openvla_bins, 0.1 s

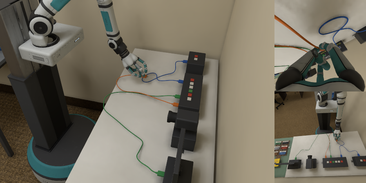R 20 -106 1560, 59 73 35, 73 -30 -61, 49, tips 0 28 100, 7 -3 146, 20 28 147, -20 28 147, -10 -3 146. Base. Camera 1012, 0 -75 -66

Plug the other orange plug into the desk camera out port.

130 140 112 127 128 127 79 128 128 128 128 128 128 128 128 128 128 128 128 128 128 128 128 128 128
